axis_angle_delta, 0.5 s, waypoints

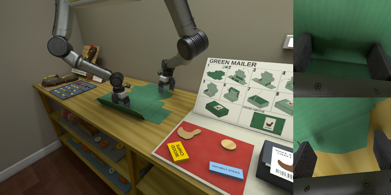R 287 -151 40, -6 6 -100, 95 -31 -8, 92. L 9 16 15, 0 0 -100, -5 -100 0, 90. Base. Camera -560 -604 478, 72 53 -45, 56 -82 -7

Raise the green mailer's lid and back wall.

right position: 0.7 0.0 -0.6; rotation: 0.56 0.78 -0.29 0.8
left position: 0.0 0.0 -0.9; gripper: 9.0
base: 0.0 0.0 0.0
